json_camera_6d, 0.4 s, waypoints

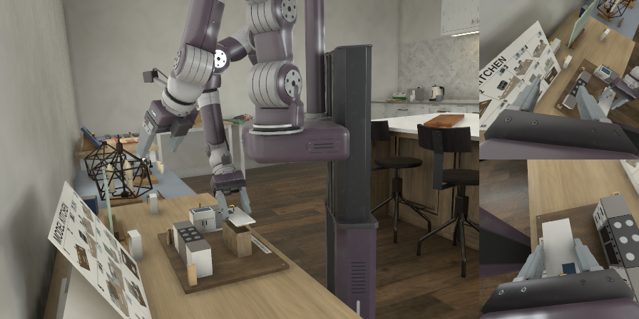R -7 155 1095, 28 85 -45, -93 13 -34, 57. L -184 -27 848, -44 68 59, 69 -17 71, 71. Base. Camera 1276, -5 -98 -19
{"right": {"position": [-0.007, 0.155, 1.095], "rotation": [0.234, -0.519, -0.822, -0.930, 0.126, -0.344], "gripper": 0.057}, "left": {"position": [-0.184, -0.027, 0.848], "rotation": [-0.579, -0.717, 0.389, 0.687, -0.172, 0.706], "gripper": 0.071}, "base": [0.000, 0.000, 0.000]}

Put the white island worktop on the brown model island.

{"right": {"position": [-0.007, 0.160, 1.094], "rotation": [0.233, -0.522, -0.821, -0.931, 0.124, -0.343], "gripper": 0.047}, "left": {"position": [-0.184, -0.027, 0.849], "rotation": [-0.578, -0.718, 0.389, 0.687, -0.171, 0.706], "gripper": 0.071}, "base": [0.000, 0.000, 0.000]}
